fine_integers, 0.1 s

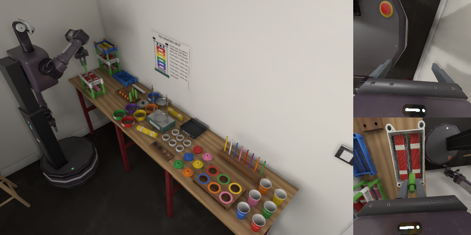R 446 17 1051, 1 0 -100, -98 22 -1, 19. L 74 293 393, 0 0 -100, 0 100 0, 110. Base. Camera -591 -1790 2101, 60 45 -66, 60 -80 0
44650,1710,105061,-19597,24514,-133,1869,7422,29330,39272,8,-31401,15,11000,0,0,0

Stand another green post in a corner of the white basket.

43125,6053,104587,-19506,24589,-26,0,7418,29338,39286,6,-31399,-13,11000,2,-3,-4
